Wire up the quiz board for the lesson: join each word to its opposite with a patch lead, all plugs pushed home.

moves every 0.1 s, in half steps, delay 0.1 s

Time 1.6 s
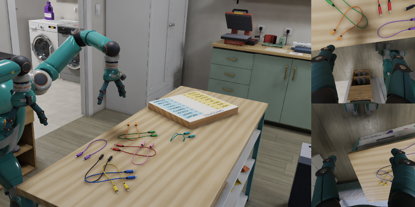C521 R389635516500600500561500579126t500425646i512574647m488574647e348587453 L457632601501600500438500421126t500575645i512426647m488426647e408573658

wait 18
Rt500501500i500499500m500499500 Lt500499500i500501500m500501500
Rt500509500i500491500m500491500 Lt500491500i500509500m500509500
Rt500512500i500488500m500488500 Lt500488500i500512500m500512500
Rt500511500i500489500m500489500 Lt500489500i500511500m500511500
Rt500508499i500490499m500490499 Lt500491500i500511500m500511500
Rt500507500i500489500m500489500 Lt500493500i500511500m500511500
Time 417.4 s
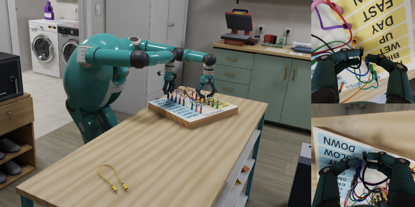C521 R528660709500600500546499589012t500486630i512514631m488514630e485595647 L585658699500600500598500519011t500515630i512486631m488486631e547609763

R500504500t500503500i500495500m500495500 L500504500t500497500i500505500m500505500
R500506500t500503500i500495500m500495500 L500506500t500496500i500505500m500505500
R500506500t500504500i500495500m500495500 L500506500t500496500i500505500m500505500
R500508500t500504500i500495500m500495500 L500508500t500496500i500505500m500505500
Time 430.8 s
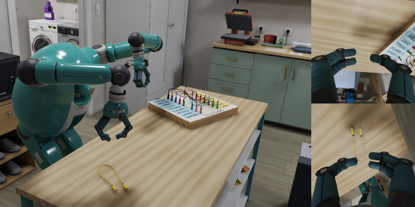C521 R474636499492600496412491454023t500479630i512520631m488519631e404579505 L495623624524597490538500592029t500524630i512478631m488478631e504583699

R533580476500496498500e536532505
R533580478500496498500e537530509
R531582480
R522576485
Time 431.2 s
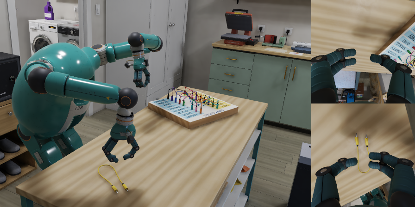C521 R481654494492600496413491452023t500479630i512520631m488519631e412586506 L494622624524597490538500592029t500524630i512478631m488478631e504583699

R513568490
R507546495498500500500
R504528499
R502514500
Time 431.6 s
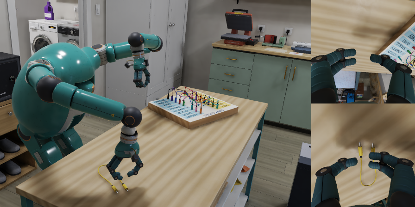C521 R485668492492600496413491451023t500479630i512520631m488519631e417594508 L495623624524597490538500592029t500524630i512478631m488478631e504583699

R500504500
hold
hold
hold
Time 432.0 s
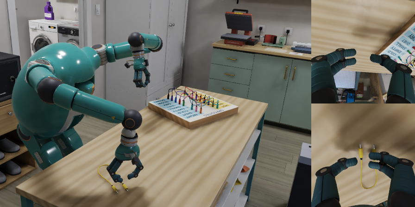C521 R485670492492600495413491451023t500479630i512520631m488519631e417595508 L495623624524597490538500592029t500524630i512478631m488478631e504583699

R500500500
hold
R500508500
R502524500
R504532499500502500500
R502530498
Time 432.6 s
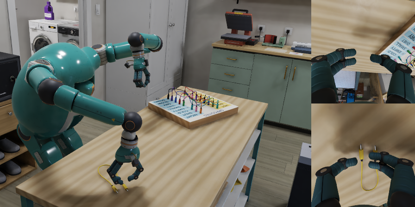C521 R485674492492600496413491452023t500479630i512520631m488519631e418596508 L494623624524597490538500592029t500524630i512478631m488478631e504583699

R502524500
R502518500
R500516500
R500516500
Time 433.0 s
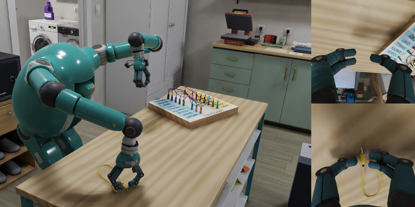C521 R486678492492600496413491452023t500479630i512520631m488519631e419599508 L494623624524597490538500592029t500524630i512478631m488478631e504583699

R500512500
hold
Ri500499500
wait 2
Rt500505500i500495500m500495500
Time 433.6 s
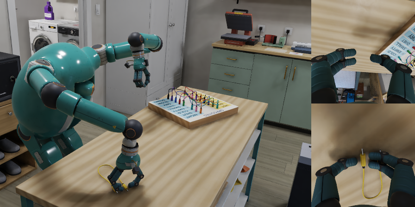C521 R486680492492600495413491452023t500479629i512519631m488519631e420600509 L494623624524597490538500592029t500524630i512478631m488478631e504583699

R498504500i500495500
Ri500495500
Rt500504500i500495500m500496500
Ri500495500m500496500
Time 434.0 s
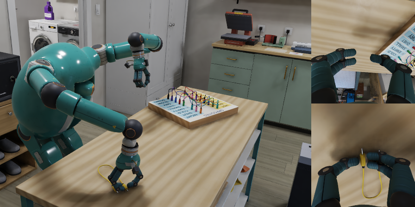C521 R486680492492600495413491452015t500483629i512515631m488515630e420600509 L494623624524597490538500592029t500524630i512478631m488478631e504583699

Rt500503500i500495500m500496501
Rt500504500i500495500m500496501
Rt500499500i500499500m500496501
Rt500502498i500498499m500499499
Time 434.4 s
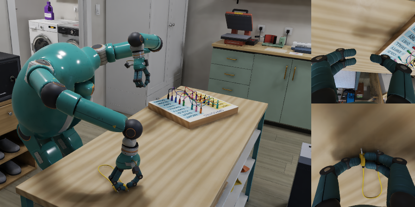C521 R486679492492600495413491452007t500486630i512510631m488511630e420600509 L494623625524597490538500592029t500524630i512478631m488478631e504583699

Ri500498498
Rt500505498i500497499m500499499
Rt500504498
hold
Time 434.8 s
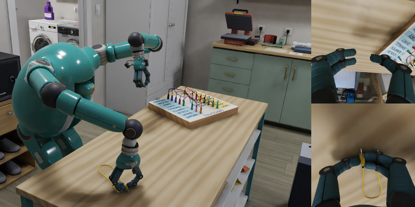C521 R486679492492600495413491452007t500486629i512510630m488510630e420600509 L494623625524597490538500592029t500524630i512478631m488478631e504583699

hold
R498500500
R498490500502498498500
R498474500504486497500
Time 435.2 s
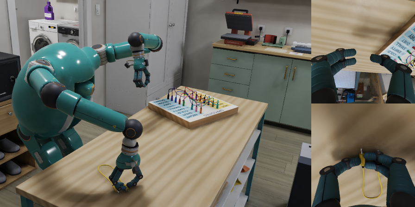C521 R486679492492600495413491452006t500487629i512510631m488510630e420599509 L494623624524597490538500592029t500524630i512478631m488478631e504583699

R498454500507472493500t500504498m500497499e475470491
R496440499508460489500
R494434499508454487500t500505498i500496498m500496499
R490430501508448485500
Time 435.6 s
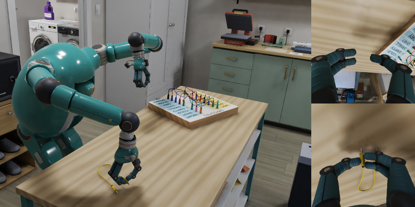C521 R485671492498600498423497437006t500487629i512510631m488510630e415594506 L495623624524597490538500592029t500524630i512478631m488478631e504583699

R488430500506442483500t500506497i500494497m500495498
R484426502505436480500
R482422502505432478500t500507496i500493497m500494497
R482418502501430476500
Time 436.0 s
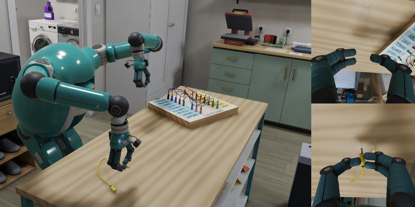C521 R483655492511599504457509410006t500487630i512510631m488510631e403589503 L495623624524597490538500592029t500524630i512478631m488478631e504583699

R482416502498426471500t500508495i500493496m500493496
R480414501494424469500e442474496
R480414501492422469500t500509494i500492495
R480410501489422464500
